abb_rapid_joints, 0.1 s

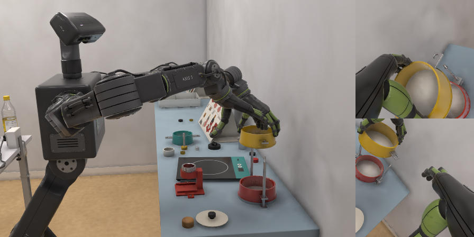R joints 123 55 -112 103 91 -57 29, 535 -229 318, 2 0 -100, 94 34 2, 96, tips 15 -36 106, 21 129 107, 4 130 108, -12 131 104, -31 125 83. L joints 96 10 -90 57 -99 58 -161, 659 -9 253, 2 1 -100, -86 50 -1, 96, tips 16 18 120, 21 -111 121, 5 -112 122, -12 -109 121, -28 -105 101. Torso joints 458. Base. Camera 289 -1299 664, 6 96 -26, 100 -7 -3
T_ROB_R: MoveAbsJ [123.4,54.7,-112.3,102.5,91.1,-57.4,29.3], vmax, fine, tool0;
T_ROB_R: g_MoveTo 96.0;
T_ROB_R: Set_thumb [14.8,-36.1,105.8];
T_ROB_R: Set_index [21.0,129.4,106.6];
T_ROB_R: Set_middle [4.4,130.5,107.7];
T_ROB_R: Set_ring [-12.2,130.7,104.4];
T_ROB_R: Set_little [-31.0,124.8,83.4];
T_ROB_L: MoveAbsJ [95.8,10.2,-89.8,56.9,-98.7,58.4,-160.5], vmax, fine, tool0;
T_ROB_L: g_MoveTo 96.0;
T_ROB_L: Set_thumb [15.6,17.8,120.4];
T_ROB_L: Set_index [21.2,-110.7,120.8];
T_ROB_L: Set_middle [4.6,-112.2,121.7];
T_ROB_L: Set_ring [-12.1,-108.5,121.0];
T_ROB_L: Set_little [-28.2,-105.3,101.3];
Set_torso [458.0];
Set_base [0.0,0.0,0.0];

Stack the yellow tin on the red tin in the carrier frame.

T_ROB_R: MoveAbsJ [127.4,62.4,-112.0,104.4,94.9,-61.9,22.3], vmax, fine, tool0;
T_ROB_R: Set_thumb [14.8,-36.0,105.8];
T_ROB_R: Set_middle [4.4,130.2,108.1];
T_ROB_R: Set_ring [-12.1,130.7,104.4];
T_ROB_L: MoveAbsJ [95.4,8.8,-89.8,54.9,-98.8,57.6,-161.2], vmax, fine, tool0;
T_ROB_L: Set_thumb [12.4,-7.1,124.4];
T_ROB_L: Set_index [19.0,-81.8,125.8];
T_ROB_L: Set_middle [6.2,-99.6,123.6];
T_ROB_L: Set_ring [-10.3,-99.5,123.0];
T_ROB_L: Set_little [-28.1,-106.2,101.1];
Set_base [-0.1,-0.2,0.0];
